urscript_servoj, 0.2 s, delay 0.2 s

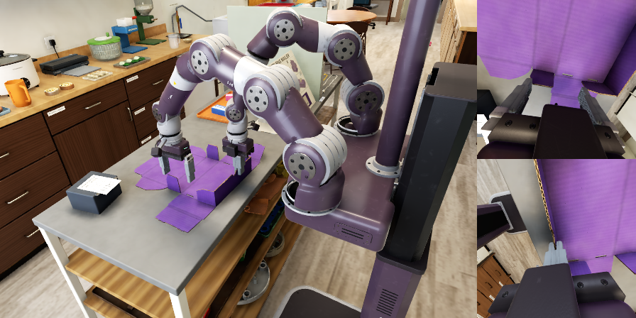R joints -27 28 31 98 0 23 -63, 386 -20 55, 0 0 -100, 100 0 0, 2. L joints -7 44 17 78 0 43 -81, 526 132 86, -1 0 -100, -100 -3 1, 94. Torso joints 760. Base. Camera -114 739 673, 47 -71 -53, -85 -53 -5
servoj([-0.4783, 0.4943, 0.5423, 1.7018, 0.0015, 0.4073, -1.0947]) # right
rq_move(249) # right
servoj([-0.1226, 0.7598, 0.2891, 1.3564, -0.0009, 0.7465, -1.4161]) # left
rq_move(1) # left
set_torso([0.760])
set_base([0.000, 0.000, 0.0000])

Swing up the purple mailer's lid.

servoj([-0.4772, 0.5091, 0.5475, 1.6943, 0.0023, 0.3975, -1.0949]) # right
rq_move(255) # right
servoj([-0.1195, 0.9129, 0.2938, 1.2434, -0.0023, 0.6940, -1.4172]) # left
rq_move(0) # left
set_base([0.000, 0.000, -0.0004])
